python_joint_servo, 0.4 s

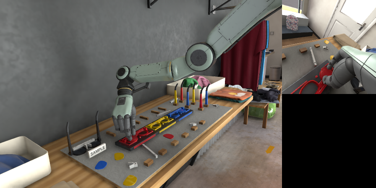R joints -34 39 44 35 -97 -98, 464 398 54, -11 -10 -99, -71 71 0, 14, tips 19 32 149, 21 78 150, 8 53 83, -13 49 74. Torso joints 758. Base. Camera -265 715 436, 86 -44 -26, -47 -88 -5
arm.servo_j([-0.600, 0.675, 0.767, 0.615, -1.697, -1.708])
arm.gripper.move(0.014)
arm.move_thumb(0.019, 0.032, 0.149)
arm.move_index(0.021, 0.078, 0.150)
arm.move_middle(0.008, 0.053, 0.083)
arm.move_ring(-0.013, 0.049, 0.074)
torso.move(0.758)
base.move(0.000, 0.000, 0.000)

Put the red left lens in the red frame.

arm.servo_j([-0.600, 0.674, 0.768, 0.615, -1.697, -1.708])
arm.gripper.move(0.016)
arm.move_index(0.020, 0.080, 0.150)
arm.move_middle(0.008, 0.052, 0.089)
arm.move_ring(-0.013, 0.048, 0.079)
